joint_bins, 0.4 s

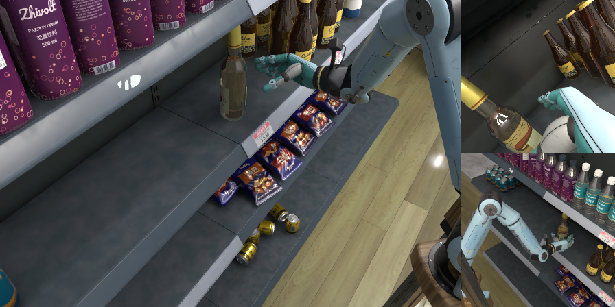R joints 50 25 -31 128 136 63 -69, 496 -595 123, 96 -7 -26, -7 -100 0, 96, tips 15 -12 123, 21 106 124, 4 106 125, -13 107 122, -28 104 102. Torso joints 731. Camera 734 286 724, -13 -71 -69, -99 17 0

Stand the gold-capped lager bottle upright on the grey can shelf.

109 135 136 113 152 108 125 255 128 128 128 128 128 128 128 128 128 128 128 128 128 128 128 128
